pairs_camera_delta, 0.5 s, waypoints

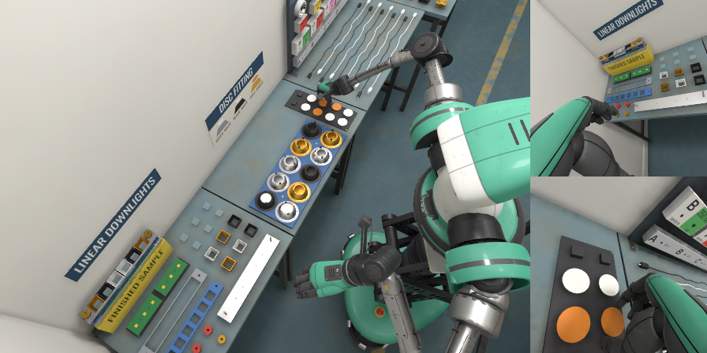R 263 -337 1662, 7 48 87, -48 -75 45, 29, tips 15 17 125, 15 77 125, 6 44 74, -10 40 66, -21 39 60. L 143 258 917, 7 49 87, 100 -2 -7, 96, tips 15 12 123, 21 -106 124, 4 -106 125, -13 -107 122, -28 -104 102. Base. Camera 1318, -7 -49 -87

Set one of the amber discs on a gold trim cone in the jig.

R: position x=+0 y=+2 z=+4 rotation rx=+0.1 ry=-0.4 rz=+0.3 grip=-3 thumb thumb_x=+0 thumb_y=+4 thumb_z=+0 index index_x=+0 index_y=-3 index_z=+0 middle middle_x=+0 middle_y=+0 middle_z=+0 ring ring_x=+0 ring_y=+0 ring_z=+0 little little_x=+1 little_y=+0 little_z=-1 | L: position x=+0 y=+0 z=+0 | base forward=+0 left=+0 turn_left=+0.0
